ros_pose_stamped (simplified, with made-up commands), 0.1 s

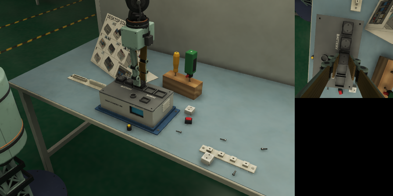R 482 -478 153, 0 0 -100, 100 0 0, 32. Base. Camera -357 -1098 759, 68 47 -56, 56 -83 -2
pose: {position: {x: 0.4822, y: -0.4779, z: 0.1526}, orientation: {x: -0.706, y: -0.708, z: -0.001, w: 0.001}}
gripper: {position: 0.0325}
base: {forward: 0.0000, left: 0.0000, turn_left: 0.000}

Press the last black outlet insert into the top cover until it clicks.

pose: {position: {x: 0.4822, y: -0.4780, z: 0.1483}, orientation: {x: -0.706, y: -0.708, z: -0.001, w: 0.000}}
gripper: {position: 0.0000}
base: {forward: -0.0001, left: 0.0000, turn_left: 0.000}
